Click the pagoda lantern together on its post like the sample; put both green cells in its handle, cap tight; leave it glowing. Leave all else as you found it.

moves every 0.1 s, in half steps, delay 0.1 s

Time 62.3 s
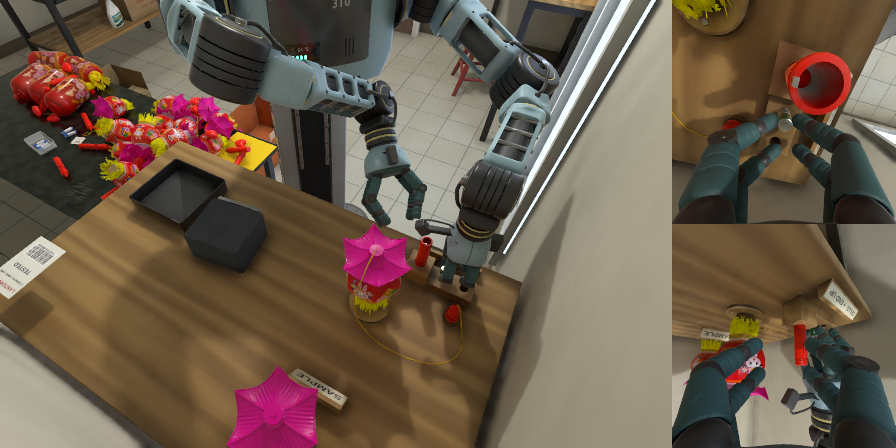C551 R533643365527553420595500532043t519470631i519529631m481529631r481471631e469569373 L557656343500600500524500597013t519516631i519486631m481490631r481517631e590602412

R510512506e501526497 L498430501m500499500
L498412501t500494498i500510497m500508496r500491497
L498400501t500488495i500519492m500517491r500481493
L495394507t500497501i500503501m500503501r500497501e507440487
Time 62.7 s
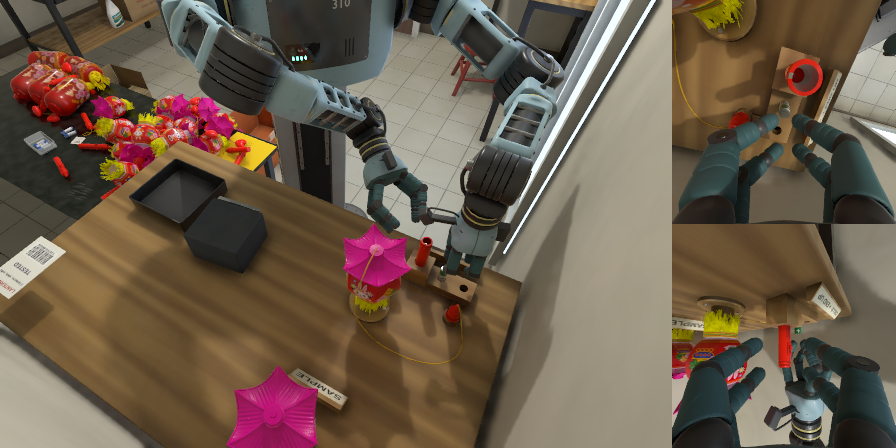C551 R535645366538544419591500542043t519470631i519529631m481529631r481471631e469573372 L557645343500600500524500597005t519513630i519491630m481495629r481514630e591598411

L491396512500496500500t500500502i500499503r500500502e512430493
L488412523491484500500t500500502i500499503r500499502e525444509
L483434532480468502500t500496501i500502501r500497501e538468527
L479456544472454504500t500496500r500496500
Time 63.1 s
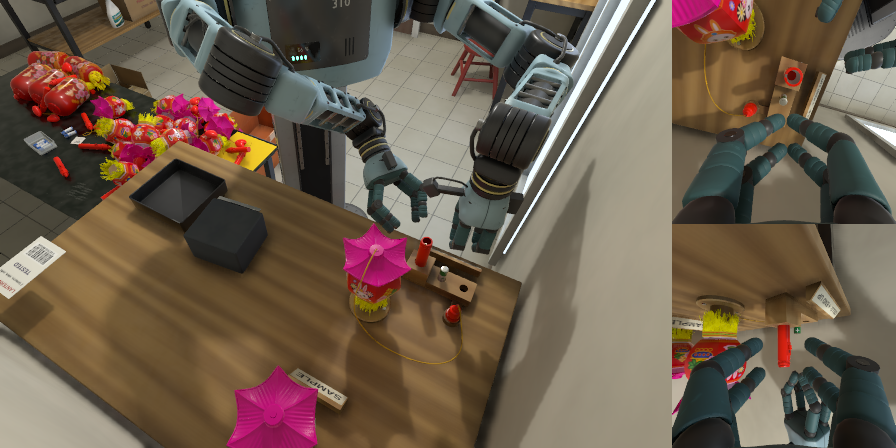C551 R535645366538544419591500543043t519470631i519529631m481529631r481471631e469572372 L556630344500600497520503598000t519510631i519494631m481496631r481511631e594589412

L474470551465446503500t500495500r500495500
L470478553467446502500r500494500
L471484551468450500500t500496499i500506498m500505498r500495498
L477488538478464501500t500495498i500508497m500507497r500494497
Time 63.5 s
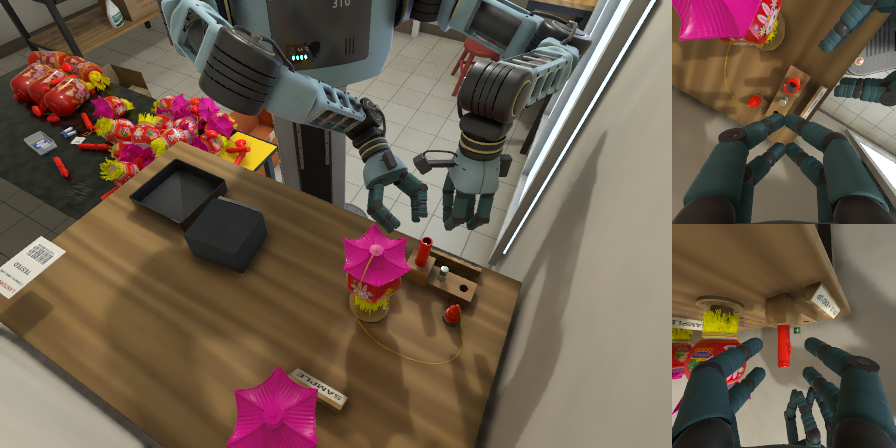C551 R535645366538544419591500543043t519470631i519529631m481529631r481471631e469572372 L553625351502598480493520598000t519507632i519493632m481494632r481508632e601589419

Lt500496498i500507497m500506497r500495497
hold
Lt500496498i500507497r500494498
Li500506497r500495498
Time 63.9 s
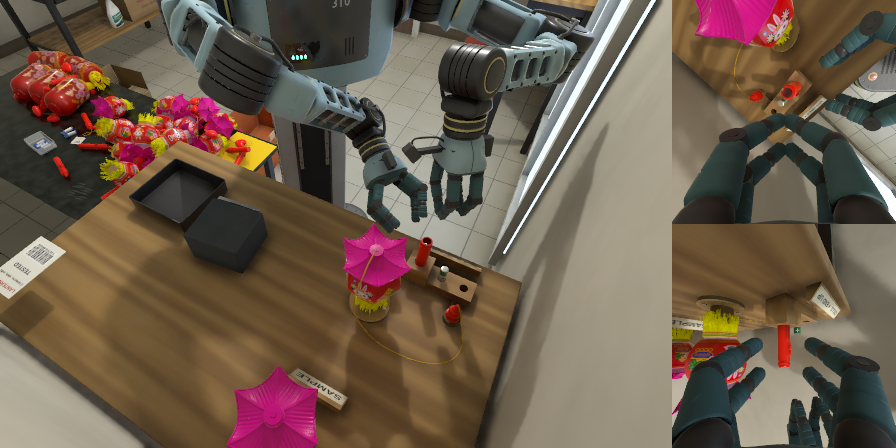C551 R535645366538544419591500542043t519470631i519529631m481529631r481471631e469572372 L551624354504596473481528594000t519506632i519494632m481495631r481508631e602590420

hold
L498500501502502499500t500497498
L501510493506508499500t500504499i500498499m500497499r500502499
L506520485511516499500t500517500i500484500m500483500r500515500
L511530478513522499500t500524500i500475500m500475500r500523500
